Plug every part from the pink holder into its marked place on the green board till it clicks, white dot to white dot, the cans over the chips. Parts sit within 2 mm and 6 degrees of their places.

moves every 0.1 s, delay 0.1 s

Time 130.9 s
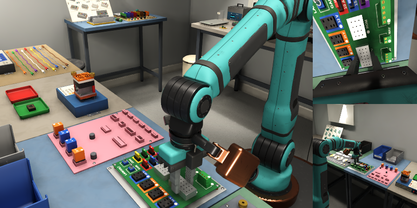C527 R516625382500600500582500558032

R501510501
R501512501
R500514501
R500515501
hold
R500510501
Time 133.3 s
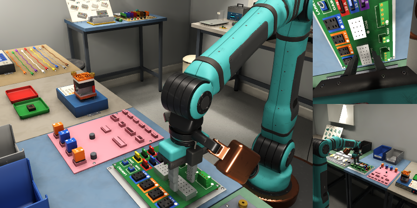C527 R516621383500600501582500558042

R458493539
R449497549
R444498553500500500485
R442498555
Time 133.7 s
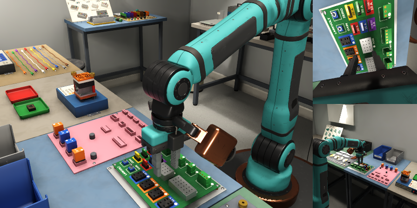C527 R505619393500600500582500558042

R441499555500500501500
R440499556
R441499555
R440498555
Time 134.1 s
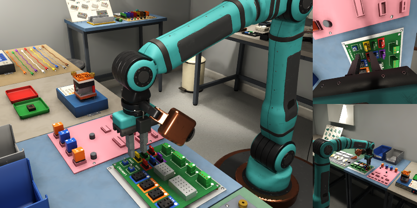C527 R486619410500600499582500558027

R441499555
R441499555
R442500554
R448504549
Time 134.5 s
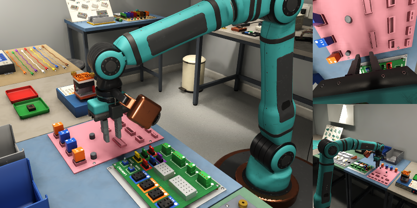C527 R467618428500600499582500558027

R456509541
R471512528
R484512515
R494509506
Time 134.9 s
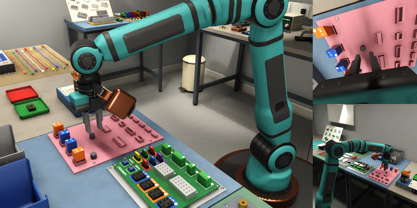C527 R451621442500600499582500558027

hold
R500502501
hold
hold
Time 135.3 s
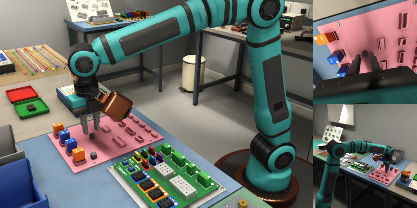C527 R450623444500600500582500558027

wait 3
R501499499
hold
hold
R501502499
R502505499
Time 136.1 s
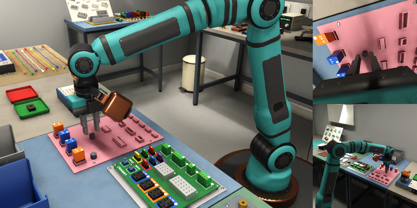C527 R450624444500600500582500558027

R502508499
R501509499
R501508500
R500506500
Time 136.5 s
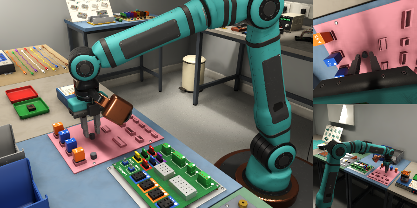C527 R450626443500600500582500558027

R501503500
hold
hold
R501499500500500500473
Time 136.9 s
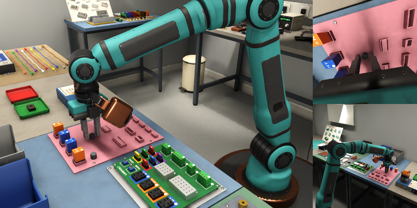C527 R450628443500600500582500558027

hold
hold
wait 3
R501490500
R503481498
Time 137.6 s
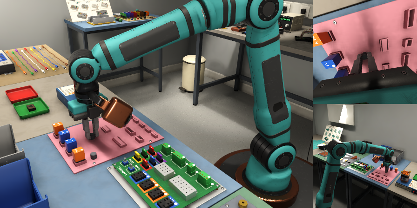C527 R450628443500600500582500558016

R510470490
R520466478
R534473461
R545484448
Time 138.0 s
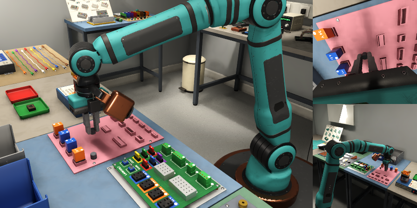C527 R452621441500600500582500558016

R553494439
R555499436
R553500440
R546502447
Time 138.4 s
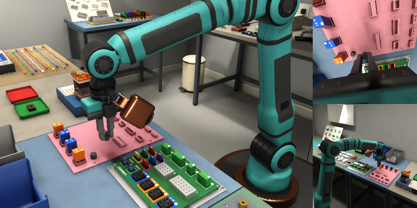C527 R467617423499600501582500558016

R533503463
R519504479
R508504492
R503503498
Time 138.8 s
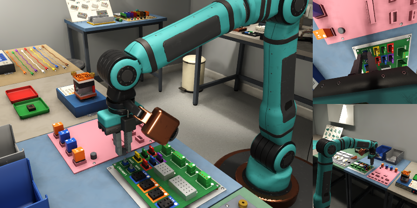C527 R479618408499600501582500558016

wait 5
R500499501
hold
R500499502
hold
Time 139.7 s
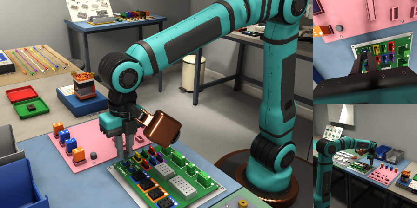C527 R480619408500600500582500558016

hold
hold
R501500500
hold
R501502500
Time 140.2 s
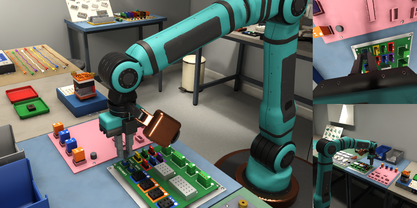C527 R480619408500600500582500558016

R501504500
R501507501
R501509501
R500510501
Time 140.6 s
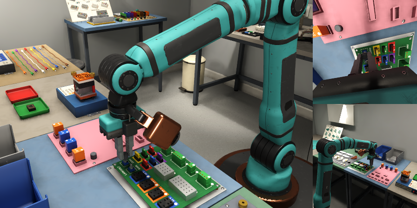C527 R480621408500600500582500558016

R500511501
R500510501
R501513501
R501514501
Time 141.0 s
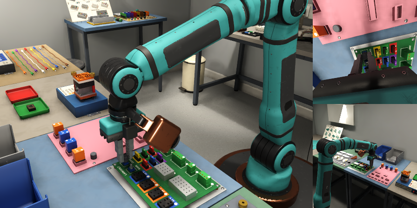C527 R480623408500600500582501558016

hold
R501509500
R501504501
R501500501
R501498501
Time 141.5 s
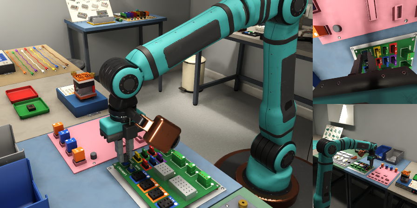C527 R480623408500600500582500558016

R501497501
hold
hold
R501497501500500500510
hold
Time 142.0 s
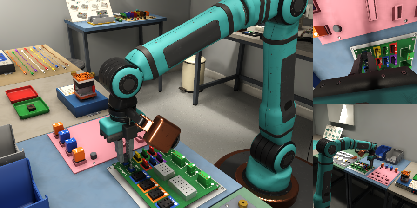C527 R480623408500600500582500558017

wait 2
R500499500
hold
R500497500
R501492501
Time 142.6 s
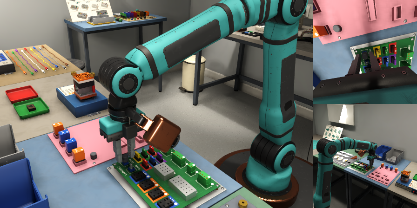C527 R480622408500600500582500558026

R500486501500501500500
R496481503500507500500
R489480506500515500500
R477485510500529500500
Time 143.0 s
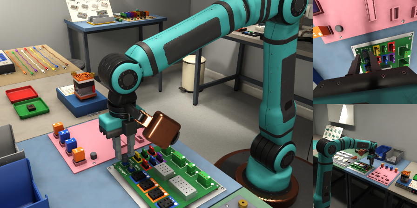C527 R479619408500600500583500556026

R467491515500542500500
R458497518500553500500
R455499520500557501500
R458500519500554501500
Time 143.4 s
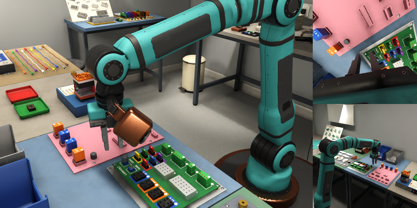C527 R470615412501600500598499520026

R464502517500547501500
R475510512500533501500
R486518507500519501500
R494520503500508501500
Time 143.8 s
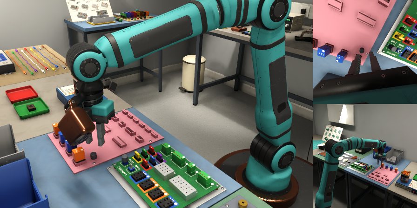C527 R457617417500600500594500465026

R499517501
R500510501
R501506500
hold
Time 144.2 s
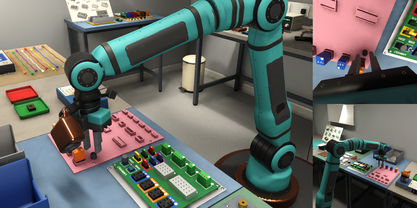C527 R456623418500600500591500458026

hold
hold
R501501501
R501505501
R501508501
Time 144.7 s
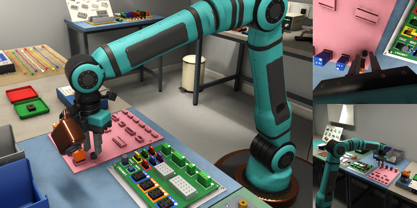C527 R456624418500600500591500458026

R500510501
R500508500
R500506500
R501503500
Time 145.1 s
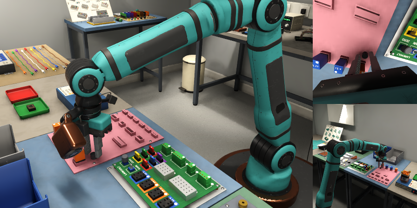C527 R456627418500600500591500458026

hold
R501500501
hold
R501499501500500500474
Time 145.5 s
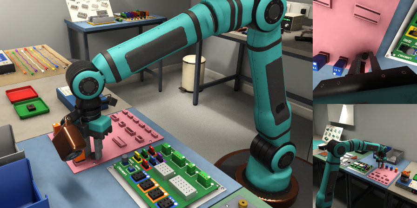C527 R456628418500600500591500458026

hold
hold
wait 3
R500492500
R500484500
